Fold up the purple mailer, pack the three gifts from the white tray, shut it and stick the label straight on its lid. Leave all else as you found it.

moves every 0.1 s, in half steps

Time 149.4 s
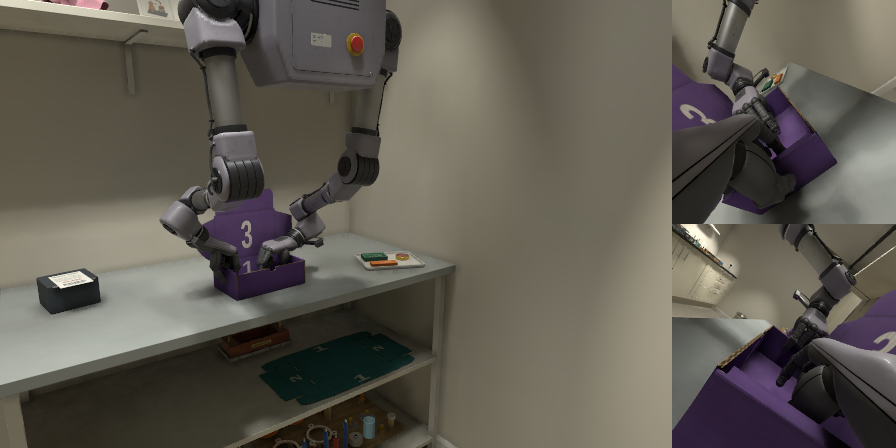C513 R450613572466590473430456443013t515527624i522567625m505543574r489540566l473537559e517530551 L425607550506600507423509436000t515463622i521444623m505455559r488457556l472460551e451529480

L504526499
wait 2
Lt501493498i500506498m500500502
Lt500498500i500501500m500500501
Lt500501500i500499500
hold
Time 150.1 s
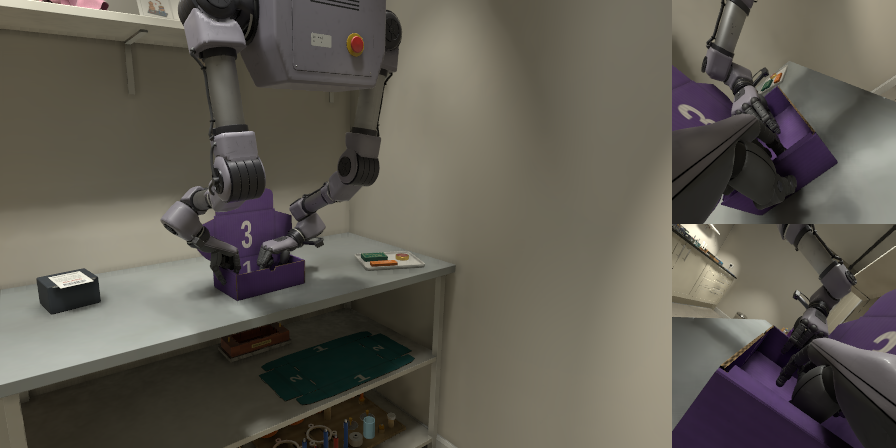C513 R450613572466590472430456443012t515528623i522567625m505543574r489540566l473537559e517530551 L425608550506600507423509436001t515466623i521444623m505455557r488457556l472460551e452529481

Lt500499499i500498500m500500502
Lt500499499i500498500m500500502
Lt500501500i500496501m500500504r500500501l500500501
L500522494t500501500i500498501m500500505
L500518494m500500506
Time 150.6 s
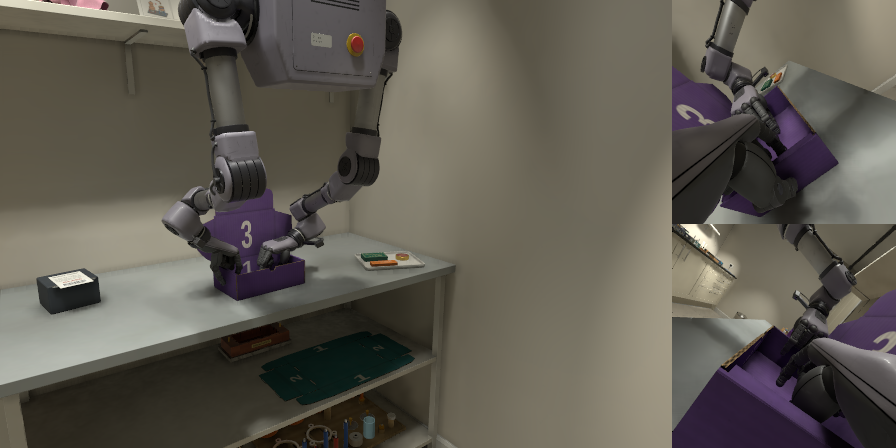C513 R450613572466590472430456444012t515528623i522567625m505543574r489540566l473537559e517530551 L426608550505600507423508436006t515469623i522440624m505456556r488457557l472460552e452529481

Rt496474502 L499504493496500499500
L499490493494500500500m500500507
L500480494m500500505
L499470499500500497500t500501500i500498500m500500504r500501502l500501501
Rt495473501 L497462497506500492500t500503501i500496501m500501506r500501505l500501504
